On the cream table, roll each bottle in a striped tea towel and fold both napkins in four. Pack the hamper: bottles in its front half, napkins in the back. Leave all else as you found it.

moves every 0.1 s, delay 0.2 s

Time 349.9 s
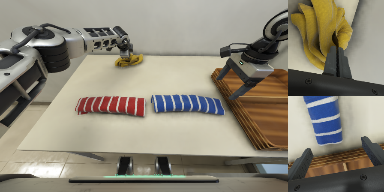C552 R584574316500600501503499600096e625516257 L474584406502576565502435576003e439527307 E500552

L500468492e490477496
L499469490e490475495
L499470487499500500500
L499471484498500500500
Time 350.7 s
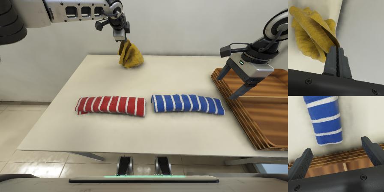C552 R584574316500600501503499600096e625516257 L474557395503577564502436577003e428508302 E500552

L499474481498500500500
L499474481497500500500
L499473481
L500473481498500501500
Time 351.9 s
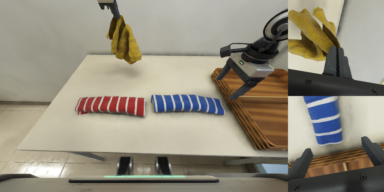C552 R584574316500600501503499600096e625516257 L473527374502582558503442582003e421493293 E500552

hold
hold
hold
hold
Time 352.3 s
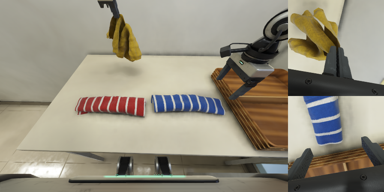C552 R584574316500600501503499600096e625516257 L473527374502582557503443582003e421493293 E500552

hold
hold
hold
hold
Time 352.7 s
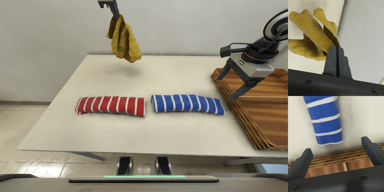C552 R584574316500600501503499600096e625516257 L473527374502582557503443582003e421493293 E500552

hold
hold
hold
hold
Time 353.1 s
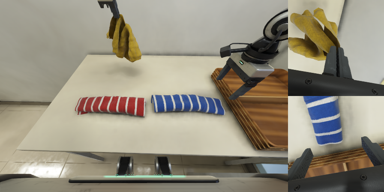C552 R584574316500600501503499600096e625516257 L473527374502582557503443582003e421493293 E500552

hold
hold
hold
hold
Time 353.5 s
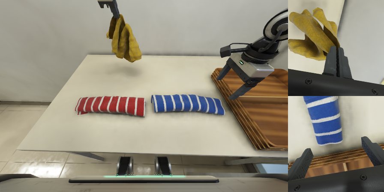C552 R584574316500600501503499600096e625516257 L473527374502582557503443582003e421493293 E500552

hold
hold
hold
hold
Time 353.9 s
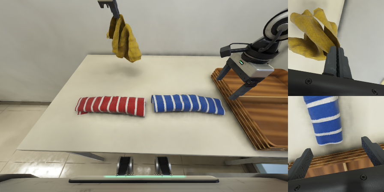C552 R584574316500600501503499600096e625516257 L473527374502582557503443582003e421493293 E500552

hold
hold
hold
R496501500
R491502499
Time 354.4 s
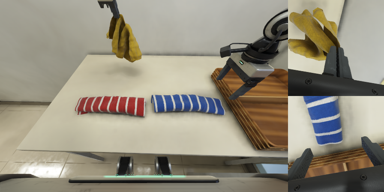C552 R584574316500600501503499600096e625516257 L473527374502582557503443582003e421493293 E500552

R485503498
R480504498500500500503
R475506497
R471507497500500500505e490490517
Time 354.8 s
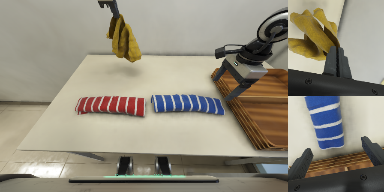C552 R577575316501600501503499600096e623514260 L473527374502582557503443582003e421493293 E500552

R469507497
R469507496
R470507496499500501500
R470508497499500501503
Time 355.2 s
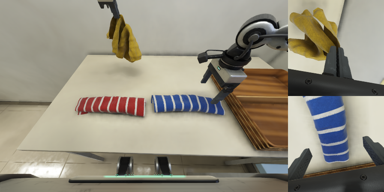C552 R564579314501600501503499600101e618511269 L473528374502582557503443582003e421493293 E500552

R471511497
R474515497e483497520
R480522497e485501518
R486526498e489506515
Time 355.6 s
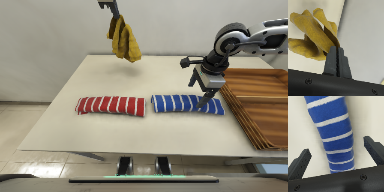C552 R552584313500600500503500600104e611509278 L473528374502582557503443582003e421493293 E500552

R492525499 L500500500
R495522500
R496516500
R497511500
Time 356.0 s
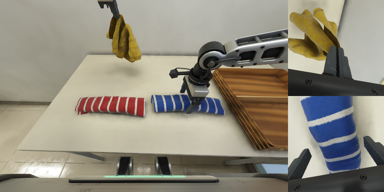C552 R547594312500600500503500600104e607512284 L473528374502582557503443582003e421493293 E500552

hold
R500501500
hold
hold
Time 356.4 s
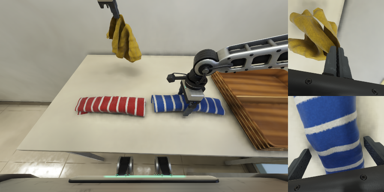C552 R546597312500600500503500600104e606514285 L473528374502582557503443582003e421493293 E500552

R500500500500500500484
hold
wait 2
R500500500500500500484
hold
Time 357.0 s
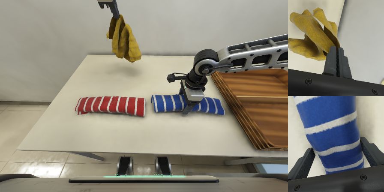C552 R546597312500600500503500600088e606514285 L473528374502582557503443582003e421493293 E500552

hold
hold
R500500500500500500486
hold
hold
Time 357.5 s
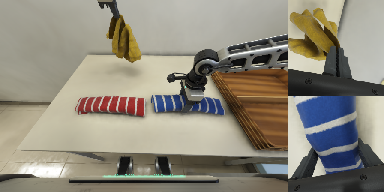C552 R546597312500600500503500600062e606514285 L473528374502582557503443582003e421493293 E500552

hold
R500500500500500500490
R500500500500500500490
R500500499500500500490
hold
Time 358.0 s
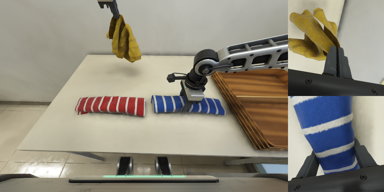C552 R546597313500600500503500600060e606513285 L473528374502582557503443582003e421493293 E500552

hold
hold
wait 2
R501500504
R501500508
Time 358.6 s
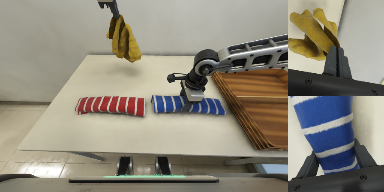C552 R546597312500600500503500600060e607513285 L473528374502582557503443582003e421493293 E500552

R500500514
R500500519
R500500525
R501500528
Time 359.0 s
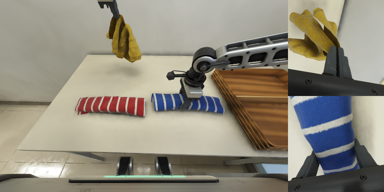C552 R547597318500600500503500600060e605514287 L473528374502582557503443582003e421493293 E500552

R501501529
R501500529e488502510
R500500529e487501510
R501501529e487503510
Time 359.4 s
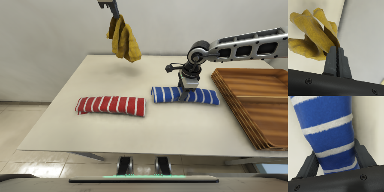C552 R547597330500600500503500600060e601515291 L473528374502582557503442582003e421493293 E500552

R501500529
R501500529
R501501529
R501500529
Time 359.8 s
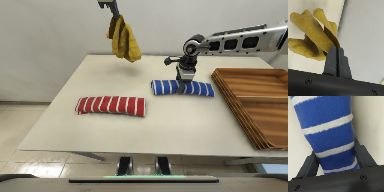C552 R547597343500600500503500600060e595517295 L473528374502582557503443582003e421493293 E500552

R501501529
R500501529
R500500529
R501500528
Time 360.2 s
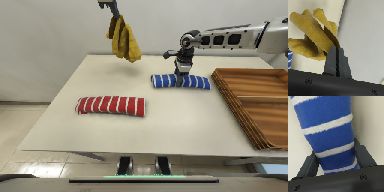C552 R548597356500600500503500600060e587521300 L473528374502582557503442582003e421493293 E500552

R501501529
R501501529
R501500526
R501500522
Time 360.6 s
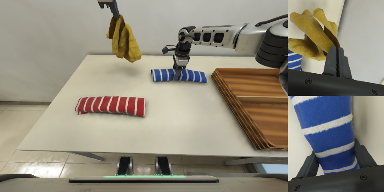C552 R548597369500600500503500600060e576526304 L473528374502582557503442582003e421493293 E500552

R501501516
R500501510
R500500505
hold
